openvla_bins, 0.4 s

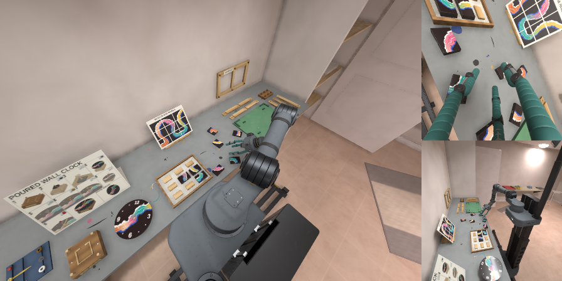R 141 53 1051, -70 19 69, -61 -67 -43, 62. Base. Head -41 52. Camera 955, 0 -62 -78

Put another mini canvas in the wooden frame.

177 110 145 128 163 172 124 128 128 128 128 128
